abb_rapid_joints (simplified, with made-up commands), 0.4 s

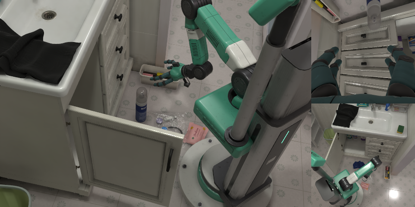R joints 2 71 138 -22 -81 -103, 511 81 386, 73 35 -58, -44 90 0, 118, tips 18 -67 146, 18 67 147, -18 67 147, -18 -67 147. Torso joints 434. Camera -491 870 1761, 49 -38 -79, -55 -83 6
MoveAbsJ [1.7,71.4,138.0,-22.3,-81.4,-103.5], v10, fine, tool0;
g_MoveTo 117.7;
Set_thumb [18.4,-66.7,146.4];
Set_index [18.4,67.0,147.0];
Set_middle [-18.4,67.0,147.0];
Set_ring [-18.4,-67.0,147.0];
Set_torso [433.6];

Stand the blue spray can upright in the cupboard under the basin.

MoveAbsJ [7.4,92.6,123.4,-38.3,-99.8,-112.6], v300, fine, tool0;
g_MoveTo 118.3;
Set_thumb [18.4,-67.0,147.0];
Set_index [18.4,67.4,146.9];
Set_middle [-18.4,67.4,146.9];
Set_ring [-18.4,-67.4,146.9];
